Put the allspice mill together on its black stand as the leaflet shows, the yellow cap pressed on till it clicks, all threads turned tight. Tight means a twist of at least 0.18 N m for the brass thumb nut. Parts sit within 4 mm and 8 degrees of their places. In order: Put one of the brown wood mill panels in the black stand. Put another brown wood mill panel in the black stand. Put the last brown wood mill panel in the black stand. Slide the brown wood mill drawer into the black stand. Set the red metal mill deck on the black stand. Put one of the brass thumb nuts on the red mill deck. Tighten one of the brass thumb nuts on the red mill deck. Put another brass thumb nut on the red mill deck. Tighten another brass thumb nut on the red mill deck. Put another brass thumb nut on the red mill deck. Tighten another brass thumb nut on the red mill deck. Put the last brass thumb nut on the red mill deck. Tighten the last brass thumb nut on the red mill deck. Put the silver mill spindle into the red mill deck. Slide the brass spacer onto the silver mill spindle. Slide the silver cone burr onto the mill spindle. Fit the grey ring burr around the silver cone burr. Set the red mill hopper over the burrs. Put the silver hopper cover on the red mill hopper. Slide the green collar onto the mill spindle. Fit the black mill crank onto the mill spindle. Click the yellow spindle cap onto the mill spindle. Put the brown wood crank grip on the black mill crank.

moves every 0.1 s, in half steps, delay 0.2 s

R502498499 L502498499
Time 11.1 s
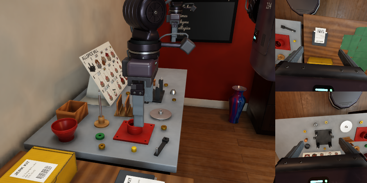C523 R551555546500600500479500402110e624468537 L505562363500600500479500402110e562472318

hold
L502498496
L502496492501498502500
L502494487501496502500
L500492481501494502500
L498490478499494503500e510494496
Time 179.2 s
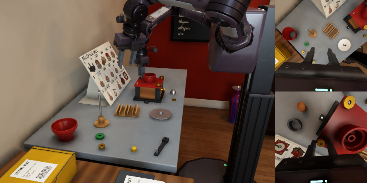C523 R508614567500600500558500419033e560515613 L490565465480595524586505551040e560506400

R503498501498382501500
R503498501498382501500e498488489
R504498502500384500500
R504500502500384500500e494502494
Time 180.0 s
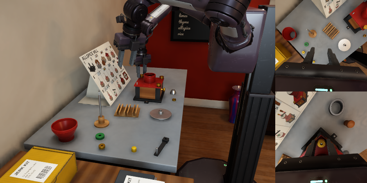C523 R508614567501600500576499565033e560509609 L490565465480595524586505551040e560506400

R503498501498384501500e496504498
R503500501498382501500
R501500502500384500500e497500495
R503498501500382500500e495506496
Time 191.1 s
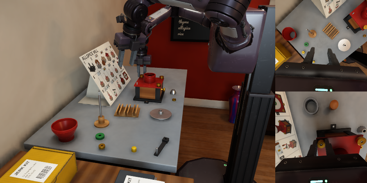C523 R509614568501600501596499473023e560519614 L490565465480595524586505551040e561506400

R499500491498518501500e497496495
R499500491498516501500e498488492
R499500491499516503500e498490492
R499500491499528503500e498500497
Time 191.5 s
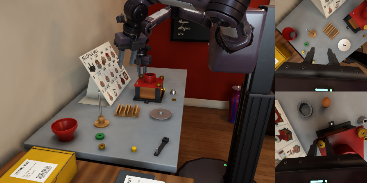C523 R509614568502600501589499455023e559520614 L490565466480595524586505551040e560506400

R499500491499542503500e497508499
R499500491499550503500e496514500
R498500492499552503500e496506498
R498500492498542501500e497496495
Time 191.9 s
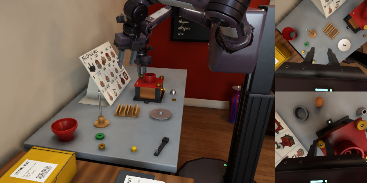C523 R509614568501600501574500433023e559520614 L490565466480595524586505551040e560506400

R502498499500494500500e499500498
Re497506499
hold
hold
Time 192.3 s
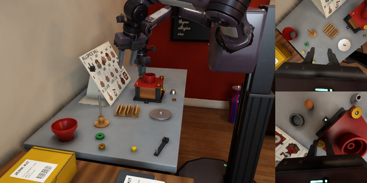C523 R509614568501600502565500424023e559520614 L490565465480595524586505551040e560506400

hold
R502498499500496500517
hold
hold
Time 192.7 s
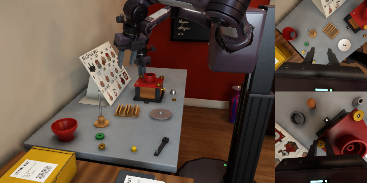C523 R509614568502600502565500424023e559520614 L490565465480595524586505551040e560506400

hold
hold
hold
hold
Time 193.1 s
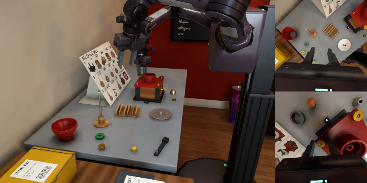C523 R509614567502600502566500425040e559520614 L490565465480595524586505551040e561506400

R503480501e502484496 L496512490501484494504
R502456503498500501500e511460495 L487528480503466489500
R507430515498500504500e527450509 L479546466504446483500
R512416530497502507500e544442522 L473560456504430479500
R518412548495500510500e564448538 L471566452502422477500
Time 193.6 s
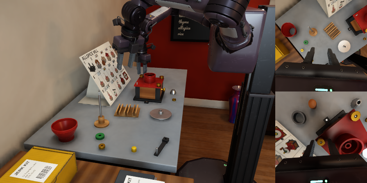C523 R509610568501600501566500425040e561515613 L489568463482596523579501561040e560507401

R520416563493500511500e578466553 L471566452501420478500
R524418577491500515500 L471566452500420481500
R527420586492500517500 L470566451498420482500
R530424590490500518500 L470566451499420484500
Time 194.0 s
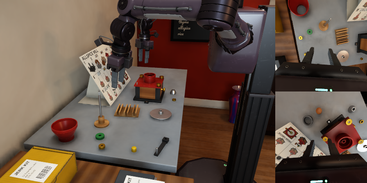C523 R512591577494600498566502425040e575505622 L482582452487598516533489594044e554509403

R529428588490500518500e603506545 L470568451498418485500
R527436582492500517500e590506531 L471570450496418486500e457532526
R523444568492500514500 L471570452495420489500
R516462549495500510500 L473570456494428490500
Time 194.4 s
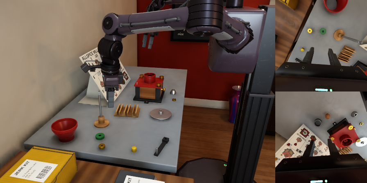C523 R518572599478597489565506425040e604507637 L474600440494599508463490592044e545516408

R510476531 L476564461493438493500
R505488516 L480560468495448496500
R504496502500500500500 L486556473495458496500
R503498498 L492544484496474498500e480536517
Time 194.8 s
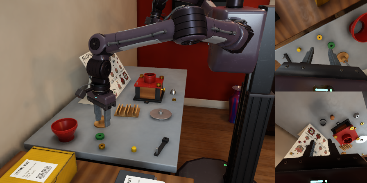C523 R521565608472595486565508425040e610510640 L468613432499600503425497566044e538521412

L497528495498490501500e487528510
L502514496e494510506
L503502501
L503498501500500500500
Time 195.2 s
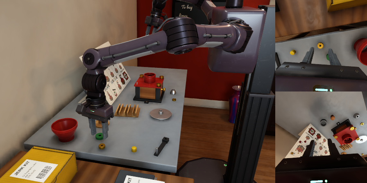C523 R521565608472595486565508425040e610511640 L466623428501600500412500548044e535528415

hold
L503498501
hold
hold
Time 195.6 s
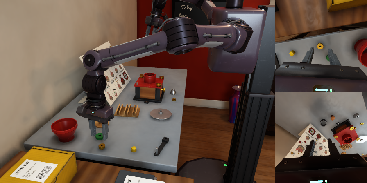C523 R521565608472595486565508425040e610511640 L466624428500600500412500548044e534528415

hold
R502500499
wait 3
L507516500
L511534503498498501500
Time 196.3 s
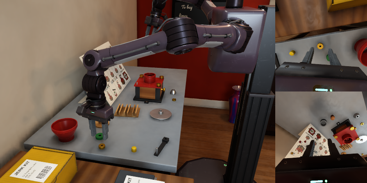C523 R521565608472595486565508425040e610511640 L466624428500600500412500548044e534528415

L508544502e493534504
L504546500
L503538498
L501524502
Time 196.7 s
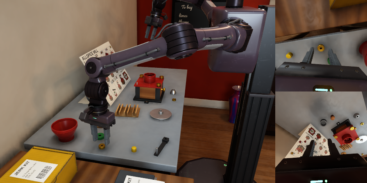C523 R521565608472595486565508425040e610510640 L467633428500600499412501547044e534533415

L501510502
L503502501
hold
L502498499501500502460
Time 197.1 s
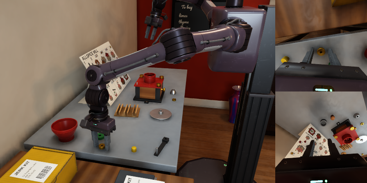C523 R521565608472595486565508425040e610510640 L467637428500600499412500547044e533535416

L502498499501500502460
L503498501500500500460
L503498501
hold
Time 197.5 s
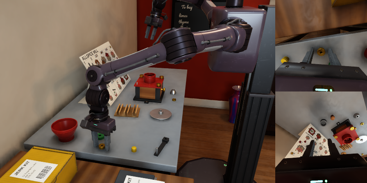C523 R521565608472595486565508425040e610510640 L467637428500600500412500547044e534535415

L503498501500500500464
hold
hold
hold
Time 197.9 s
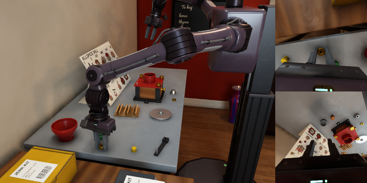C523 R521565608472595486565508425040e610510640 L467637428500600500412500547025e534535416

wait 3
L503480501
L505460504
L510442520500492500500
L516432542500482500500
L522436566500474500500
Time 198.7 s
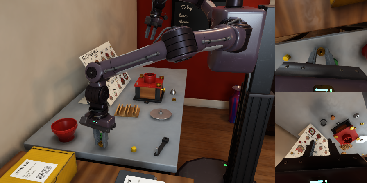C523 R521565608472595486565508425040e610510640 L467633428500600500412500547025e534533415

L528446584500466500500
L533456595499462498500e488480519
L534462601501458497500e483470529
L535470606502456499500e480468536
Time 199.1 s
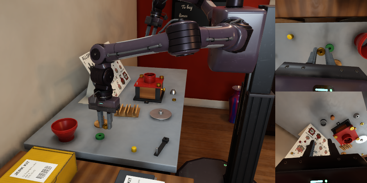C523 R521565608472595486565508425040e610510640 L471620442499600500404499530025e536529413

L537474606500456500500e477472542
L537476606500456500500e475470551
L536478607500456500500e474478553
L536476607502456499500e474476561
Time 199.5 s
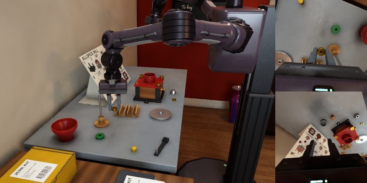C523 R521565608472595486565508425040e610510640 L478613465500600499400500498025e533522419

L536478605502456499500e475476567
L536476605500456500500e479472572
L535476606500454500500e481478575
R503498498 L535476606500456500500e487474581
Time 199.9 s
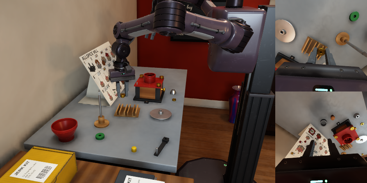C523 R521565609472595486565508425040e610510640 L486608488500600499406500465025e528516432

L536480605502456499500e489482582
L535480603501456502500e493484584
L533484599501456502500e497488586
L529490588502462499500e499498578
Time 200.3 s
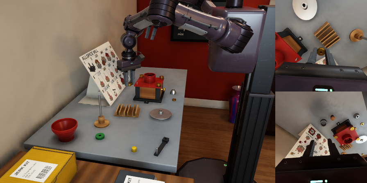C523 R521565609472595486565508425040e610510640 L494603515500600499426500433025e524510453

L526500573502468499500
L521514557500474500500
L515524543501482502500
L509530523501490502500
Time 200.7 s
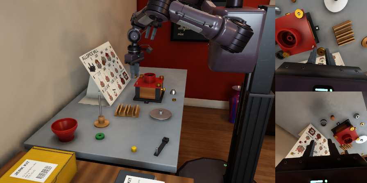C523 R521565609472595486565508425040e610510640 L499602532501600499444500417025e524510465

L503526505
L502514496
hold
hold
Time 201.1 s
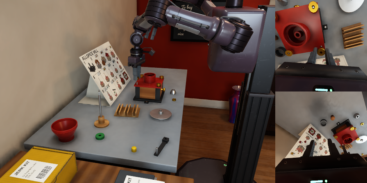C523 R521565609472595486565508425040e610510640 L501608539500600499452499412025e523515471

hold
hold
hold
L500500496
hold
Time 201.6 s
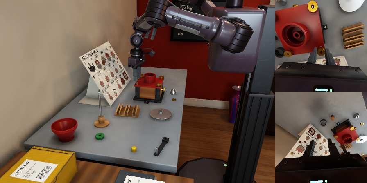C523 R521565609472595486565508425040e610510640 L501608538500600499452499412025e523515471

hold
L502498496
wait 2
L502500499
L502504499502500499500
L504506500
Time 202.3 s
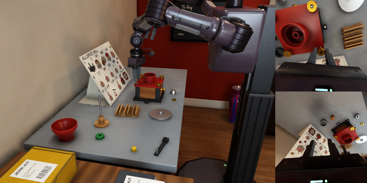C523 R521565609472595486565508425040e610510640 L501608538500600499452499412025e523515471

L503508498
L503508498
L503508498
L502508499
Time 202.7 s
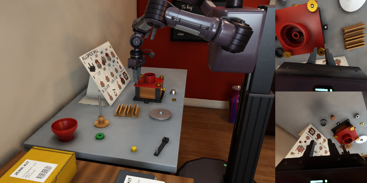C523 R521565609472595486565508425040e610510640 L501610538500600500452500412025e523517471

L501508497
L501508497
L501508497
hold
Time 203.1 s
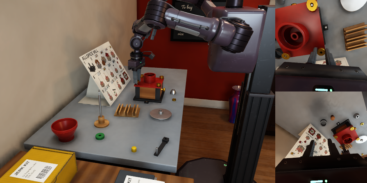C523 R521565609472595486565508425040e610510640 L501612538500600500452500412025e522518471

L501500497
hold
hold
L501500497500546500500e506486510
L501500497500594500500
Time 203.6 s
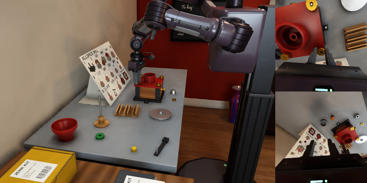C523 R521565609472595486565508425040e610510640 L501613538501600500452500412024e522518471

L501500497502612499500e512470516
L501500497502612499500
L501500497500612500500
L501500497500612500500e515472521
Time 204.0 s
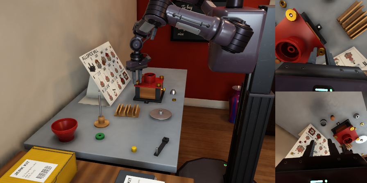C523 R521565609472595486565508425040e610510640 L501613538501600500408501461024e525512474

L503500498500612500500
L502500496500610500500
L502500496502612499500e505494509
L502500496500608500500e500502504
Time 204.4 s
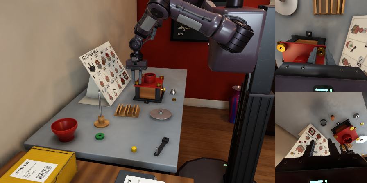C523 R521565609472595486565508425040e610510640 L501613538501600500410501543024e528505477

L502500496500580500500
L502500496500552500500e499504503
L502500496500540500500
L502500496500536500500
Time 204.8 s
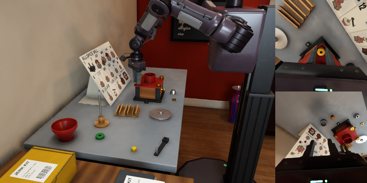C523 R521565609472595486565508425040e610510640 L501613539501600500453501588024e528505478

L502500496500536500500e497508502
L502500496500542500500
L502500496502568499500e498506501
L502500496502596499500e500502504
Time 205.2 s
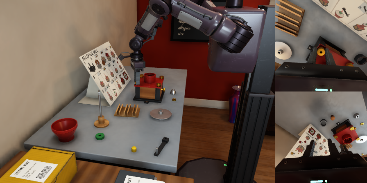C523 R521565609472595486565508425040e610510640 L501613539500600499485501599024e528505478

L502500496502608499500e499502503
L502500496500612500500e497506502
L502500496500612500500e498506501
L501500494502610499500e498504501
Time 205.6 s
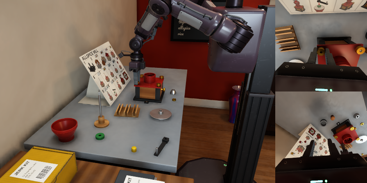C523 R521565609472595486565508425040e610510640 L501613539500600500544500590024e529505478

L501500494502612499500e499502503
L501500494500612500500e499504503
L501500494500612500500e498508504
L501500494500612500500e499504506
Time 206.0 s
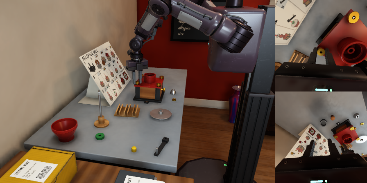C523 R521565609472595486565508425040e610510640 L501613539500600500599500516024e528505477

L501500494500612500500e499504506
L501500494500612500500e499506506
L501500494500610500500
L500500496500604500500
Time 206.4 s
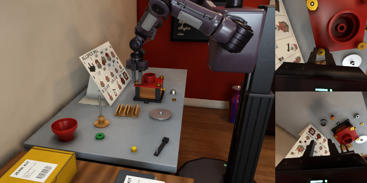C523 R521565609472595486565508425040e610510640 L501613539500600500577500436024e528505477

L500500496500564500500
L500500496500522500500
hold
hold
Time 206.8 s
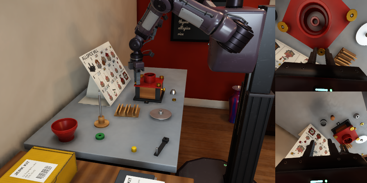C523 R521565609472595486565508425040e610510640 L502613539501600500527500404024e530502479

L501498497500500500500
hold
hold
hold
L501498497500500500500
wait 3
L501498497500500500510
